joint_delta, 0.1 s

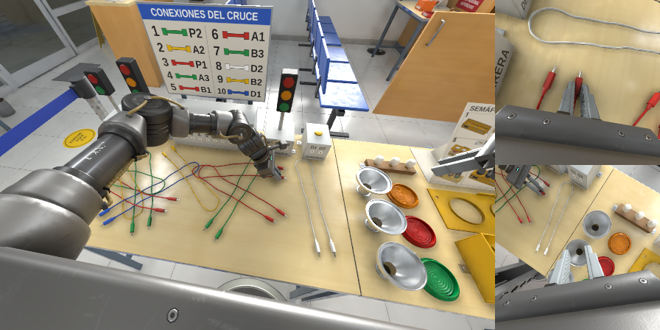R joints 144 71 -124 127 -68 18 -76, 442 -374 297, 30 30 -91, 71 -71 0, 26. L joints 80 11 -107 77 -39 7 -110, 564 -40 16, 3 -54 -84, -100 -5 0, 12. Torso joints 726. Base. Camera 125 12 616, 62 10 -78, 16 -99 0

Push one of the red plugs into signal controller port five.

L500500500500500500500488 B500500500
